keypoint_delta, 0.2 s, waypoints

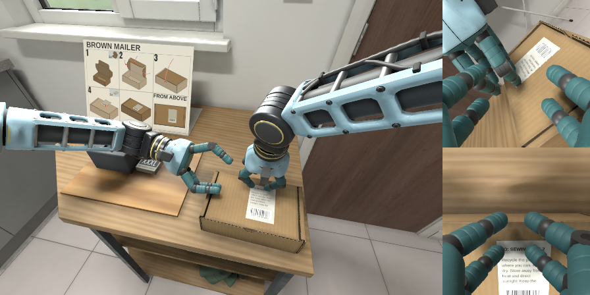R 97 374 295, 6 97 25, 97 0 -24, 14, tips 19 -15 131, 19 15 131, -19 17 132, -19 -20 132. L -1 348 288, 92 23 -31, -38 69 -61, 54, tips 19 35 131, 19 -35 131, -19 -35 131, -19 34 131. Base. Head 11 43. Camera 460, 0 68 73, 100 0 0

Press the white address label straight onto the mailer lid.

R501495504506498502497498504t500500500i500500500m500495499r500507499 L497501503502495497501488504t500500500i500500500m500500500r500532495 B500500500
